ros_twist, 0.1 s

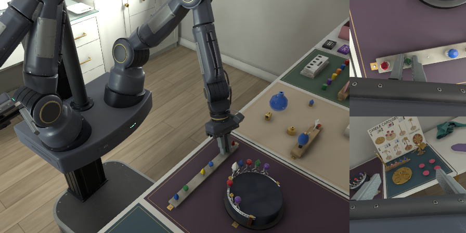R 202 -352 300, 92 -19 -36, -29 -92 -27, 110. L 512 178 27, 34 -13 -93, -35 -94 0, 15. Base. Camera 804 -520 809, -45 61 -65, 80 60 0

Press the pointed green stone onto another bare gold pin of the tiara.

right_twist: {linear: {x: 0.000, y: 0.000, z: 0.000}, angular: {x: 0.00, y: 0.00, z: 0.00}}
right_gripper: {position: 0.110}
left_twist: {linear: {x: 0.002, y: -0.002, z: 0.085}, angular: {x: 0.00, y: 0.00, z: 0.00}}
left_gripper: {position: 0.000}
cmd_vel: {linear: {x: 0.000, y: 0.000}, angular: {z: 0.00}}
